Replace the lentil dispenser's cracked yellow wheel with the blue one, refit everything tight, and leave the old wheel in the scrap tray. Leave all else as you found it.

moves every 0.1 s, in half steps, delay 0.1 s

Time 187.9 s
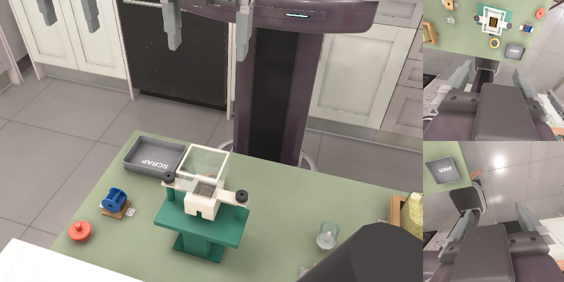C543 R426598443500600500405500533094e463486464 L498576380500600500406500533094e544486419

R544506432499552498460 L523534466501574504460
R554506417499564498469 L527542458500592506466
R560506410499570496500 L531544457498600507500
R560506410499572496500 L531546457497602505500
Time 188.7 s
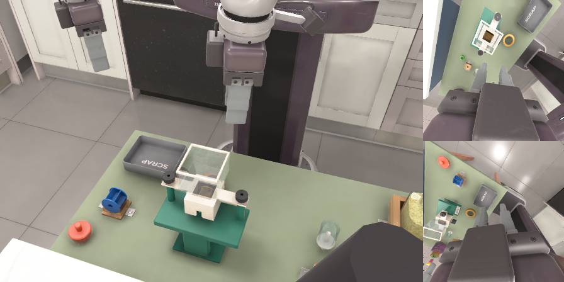C543 R447602409504600500469501595030e468490448 L508594363494600503509497600030e544494406

R560506408501572496500 L529546458492602507500
R560508408500572494500 L526550461490602507500
R560508408500572494500 L516558472490602507500
R560508410501572496500 L509566483489602505500
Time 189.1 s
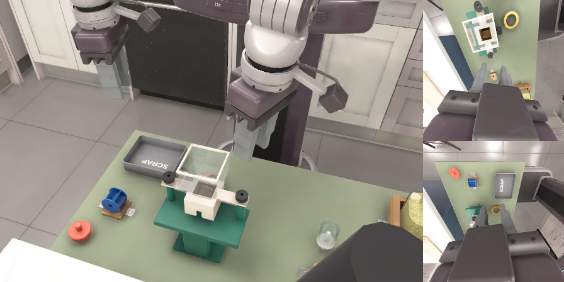C543 R460604390507600499520500598030e471494436 L514605354491599504574504567030e546500397

R560508410503572495500 L500574494489600505500
R558510411503574495500 L494576502490592503500
R554528423505584494500 L491560505490572503500
R546548438506596494500 L494540506492548502500
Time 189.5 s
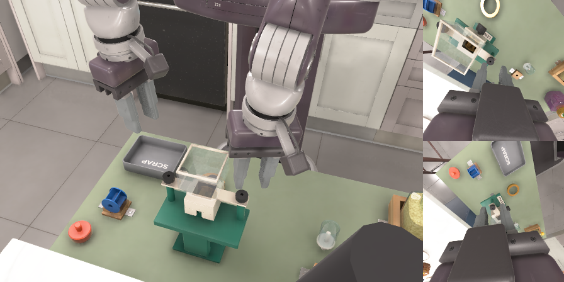C543 R472606371509600498567496574030e476501424 L513621353491599504599509505030e543511390

R533568463507600496500 L497518505496524501500
R520576483507596496500
R511564496503576497500
R506546500502552499500
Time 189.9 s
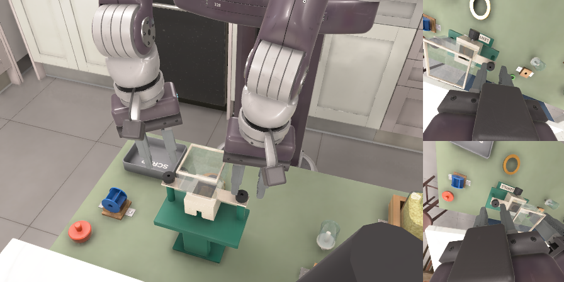C543 R478621364511599498599490514030e478512414 L513625353490599504599510489030e541514389

R502524501502526499500
R501506502500510500500
hold
hold
